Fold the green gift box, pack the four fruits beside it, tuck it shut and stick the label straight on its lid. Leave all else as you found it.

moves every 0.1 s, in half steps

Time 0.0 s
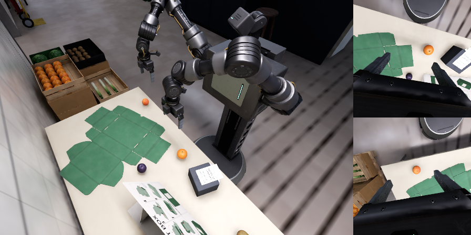C549 R457680488500600500563500422110e485576534 L499678395500600500563500422110e556578375

hold
B500500498
B498500492
B497500482
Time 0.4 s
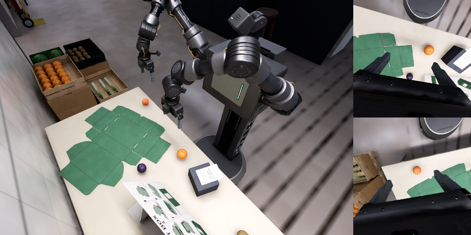C549 R458680490500600500562500422110e486576535 L498678397500600500562500421110e555578376

B495500473
R502500506 B494500464
B492500457
L501500502 B491500449
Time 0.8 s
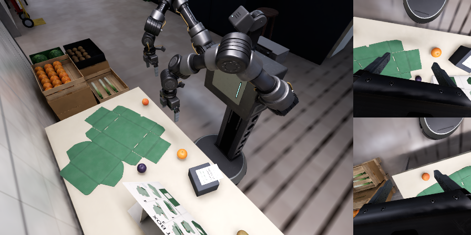C549 R463680504500600500555500416110e496576547 L495678407500600500555500416110e550578382

L501500502 B489501442
R502498501 B488501436
B487501429
B487501425
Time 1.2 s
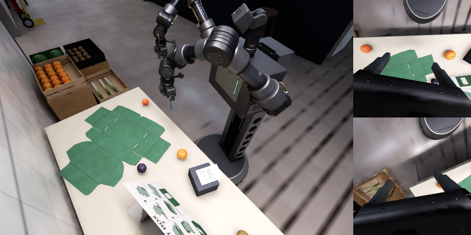C549 R481680534500600500536500407110e518576566 L492678433500600500536500407110e541578394

L501498502 B486501420
B485501417
B484501415
B484501414
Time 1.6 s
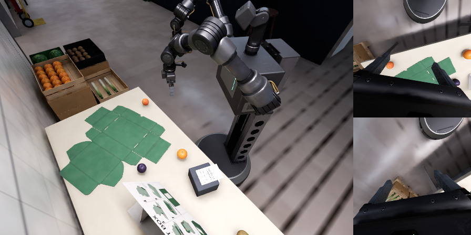C549 R508680562500600500513500401110e552576585 L495678462500600500513500401110e534578412

B484501413
R502498499 B485501413
B485501415
B485501416
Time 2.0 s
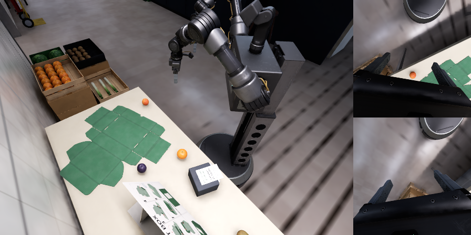C549 R538680582500600500491500400110e591576595 L504678487500600500491500400110e530578433

B485501421
B486501426
R499500498 B487501431
B489501436
